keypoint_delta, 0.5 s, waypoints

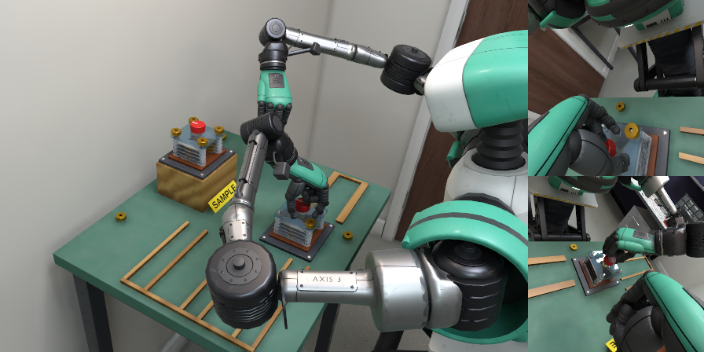R 76 547 975, 0 100 0, 15 0 -99, 0, tips 21 44 80, 18 48 125, 6 44 74, -10 40 66, -23 39 60. L 137 629 778, 0 100 -1, -98 0 -18, 16, tips 13 -25 124, 15 -69 125, 6 -43 74, -10 -40 66, -21 -39 59. Base. Camera 709, 5 57 82, 100 -8 0

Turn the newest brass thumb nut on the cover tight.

R499500498501499501501499501t500500499i500501500m500500500r500500500l500500501 L514499457494500500503500502t502501500i500502500m500500500r500500500l500500500
